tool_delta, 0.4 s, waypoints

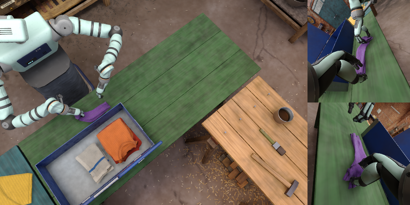R -443 1455 392, 2 100 0, 99 -2 -16, 23, tips 13 20 104, 17 56 106, 3 56 105. L -295 1393 515, 0 100 0, 38 0 93, 24, tips 13 -21 104, 18 -58 106, 3 -58 105. Base. Camera 1470, 2 95 31, 100 -2 0

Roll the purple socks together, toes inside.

R500503501500500500485t500507500i500489499m500492500 L500500500500500500499t500500500i500500500m500500500 B500500500
